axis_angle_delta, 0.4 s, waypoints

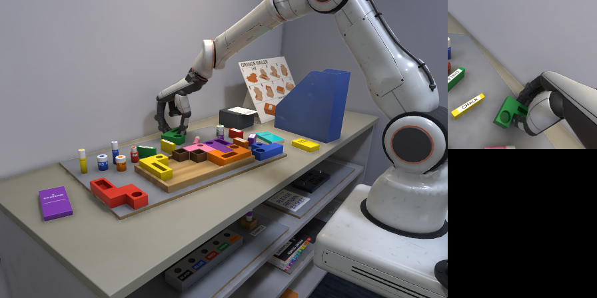R 782 -55 790, 0 0 -100, 98 18 0, 29, tips 21 41 176, 33 91 178, 8 92 177, -14 57 87, -30 56 78. Base. Camera 13 748 1158, 53 -76 -36, -81 -58 3

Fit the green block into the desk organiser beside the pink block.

position: -0.1 0.1 1.2; rotation: -0.02 0.07 -1.00 1.0; gripper: 1.4; thumb: 0.3 2.5 -0.8; index: -0.2 -1.2 -0.3; middle: 0.0 -1.1 -0.4; ring: 0.0 0.2 -0.6; little: 0.0 0.2 -0.5
base: 0.0 0.0 0.0
